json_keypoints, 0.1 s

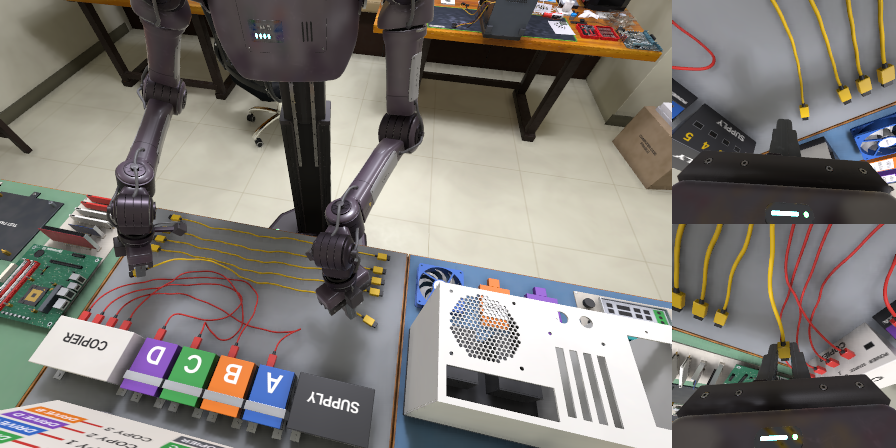R 427 -387 835, 17 -35 -92, 89 45 0, 17. L 534 139 835, 23 19 -96, -64 77 0, 0. Base. Camera 782 101 1540, -58 0 -82, -1 100 1
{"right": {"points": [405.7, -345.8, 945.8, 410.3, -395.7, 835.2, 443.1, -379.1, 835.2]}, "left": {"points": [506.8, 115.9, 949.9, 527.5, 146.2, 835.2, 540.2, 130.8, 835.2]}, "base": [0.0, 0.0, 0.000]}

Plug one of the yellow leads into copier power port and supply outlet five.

{"right": {"points": [405.8, -346.1, 945.6, 417.7, -392.3, 835.0, 435.5, -383.3, 835.0]}, "left": {"points": [506.5, 118.6, 947.0, 526.5, 149.4, 832.3, 539.7, 134.3, 832.3]}}
